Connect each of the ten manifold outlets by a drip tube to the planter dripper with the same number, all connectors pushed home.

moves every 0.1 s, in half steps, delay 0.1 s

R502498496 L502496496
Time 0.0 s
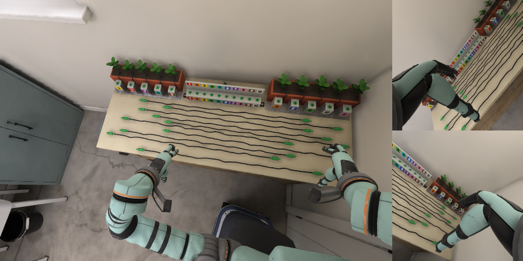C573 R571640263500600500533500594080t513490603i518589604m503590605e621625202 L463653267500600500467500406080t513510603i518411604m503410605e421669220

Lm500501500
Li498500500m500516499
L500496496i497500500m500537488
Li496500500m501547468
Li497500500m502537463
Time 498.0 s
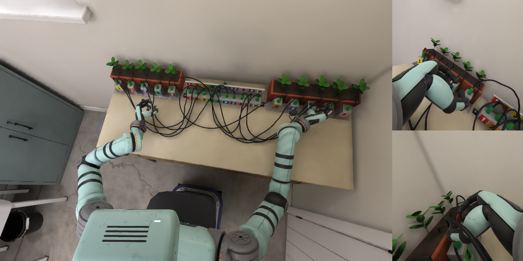C573 R611703337536525590593479469010t514523590i514556591m505536562e558719236 L434690337568539561568495427010t514477590i515444592m505464562e358706274

R502510520505500515500
R503516510506500519500
R502522504506500521500
R500522500506500519500
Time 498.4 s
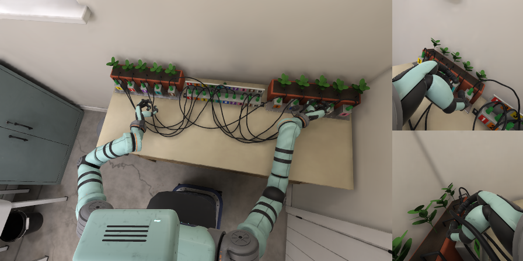C573 R611707340532526591595493469010t514523590i514556591m505536562e556718239 L434690337569539561568495427010t514477590i515444592m505464562e358706274

R498516500505500515500
R498508498503500508500
R500504498502500504500
hold
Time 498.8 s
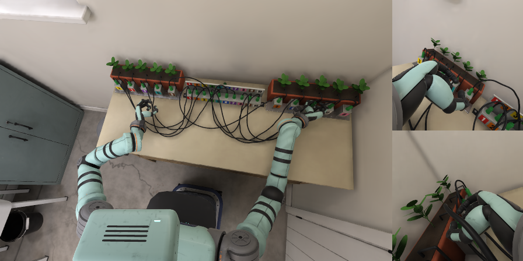C573 R611710341530526592595501469010t514523590i514556591m505536562e556719239 L434690337569539561568495427010t514477590i515444592m505464562e358706274

R498496498500500502500
R498496498
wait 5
Rt500503500i500498501
Rt501505500i501496501
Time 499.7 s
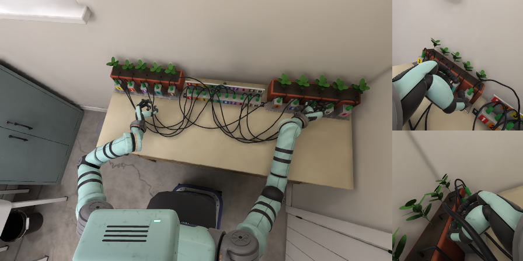C573 R611711341530526592595502469010t514523590i514556591m505536562e556719239 L434690337569539561568495427010t514477590i515444592m505464562e358706274

Ri501496500
Ri500495500
Ri500495500
Rt500501500i500495500
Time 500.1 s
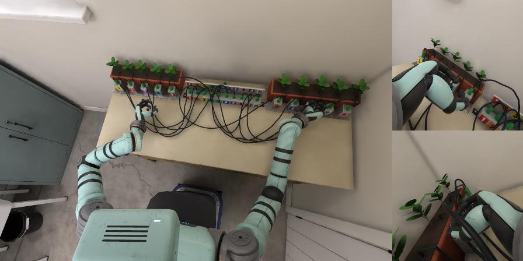C573 R611711341530526592595502469003t515528590i515551592m505536562e556719239 L434690337569539561568495427010t514477590i515444592m505464562e358706274

Rt500501500i501495500
Rt500503500i501495500
Rt500503500i501495500
Rt500504500i500500499
